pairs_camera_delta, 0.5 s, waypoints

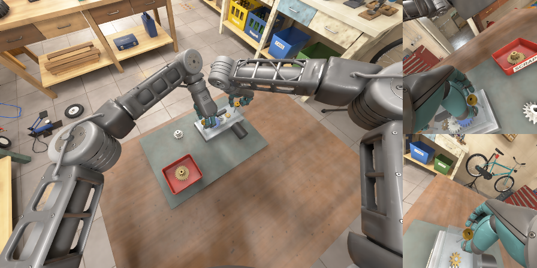R 161 -136 611, 0 44 90, 97 -23 11, 33, tips 15 22 124, 24 70 125, 6 70 125, -10 41 62. L 10 -53 567, 1 45 89, -61 -71 36, 32, tips 14 -24 124, 24 -71 125, 6 -71 125, -10 -42 60. Base. Head -8 64. Camera 597, 0 -44 -90

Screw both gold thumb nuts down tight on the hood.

R: position x=+0 y=+0 z=+1 rotation rx=-0.1 ry=-19.4 rz=-38.2 thumb thumb_x=+0 thumb_y=+1 thumb_z=+0 index index_x=+0 index_y=+0 index_z=+0 middle middle_x=+0 middle_y=+1 middle_z=+0 ring ring_x=+0 ring_y=+0 ring_z=+4 | L: position x=-1 y=+1 z=+1 rotation rx=+0.1 ry=-19.4 rz=-38.6 grip=+1 thumb thumb_x=+0 thumb_y=+1 thumb_z=+0 index index_x=+0 index_y=-1 index_z=+0 middle middle_x=+0 middle_y=+0 middle_z=+1 ring ring_x=+0 ring_y=+1 ring_z=+5
